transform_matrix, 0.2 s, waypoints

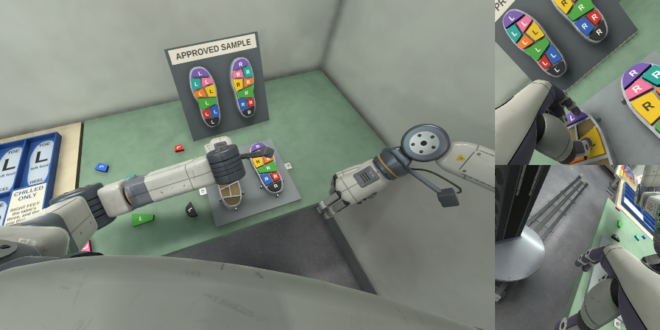R 364 -188 107, 0 1 -100, -49 87 1, 86, tips 15 -4 124, 24 98 126, 6 98 126, -10 40 66, -22 39 60. L 483 139 56, 13 5 -99, -89 -43 -13, 23, tips 14 -21 124, 15 -74 125, 7 -43 74, -9 -40 66, -21 -39 59. Base. Head 10 57. Camera 116 11 626, 53 9 -84, 17 -99 0
right matrix: -0.872 -0.489 0.000 0.364 -0.489 0.872 0.008 -0.188 -0.004 0.007 -1.000 0.107; gripper: 0.086; thumb: 0.015 -0.004 0.124; index: 0.024 0.098 0.126; middle: 0.006 0.098 0.126; ring: -0.010 0.040 0.066; little: -0.022 0.039 0.060
left matrix: 0.429 -0.895 0.125 0.483 -0.903 -0.426 0.048 0.139 0.011 -0.134 -0.991 0.056; gripper: 0.023; thumb: 0.014 -0.021 0.124; index: 0.015 -0.074 0.125; middle: 0.007 -0.043 0.074; ring: -0.009 -0.040 0.066; little: -0.021 -0.039 0.059
base: 0.000 0.000 0.000
head: 0.172 1.001

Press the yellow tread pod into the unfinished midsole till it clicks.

right matrix: -0.872 -0.489 -0.002 0.365 -0.489 0.872 0.008 -0.188 -0.002 0.008 -1.000 0.107; gripper: 0.087; middle: 0.006 0.098 0.125; ring: -0.010 0.041 0.066; little: -0.021 0.039 0.059
left matrix: 0.430 -0.895 0.120 0.483 -0.903 -0.426 0.062 0.142 -0.004 -0.135 -0.991 0.036; thumb: 0.015 -0.020 0.125; index: 0.015 -0.073 0.125; ring: -0.010 -0.040 0.066
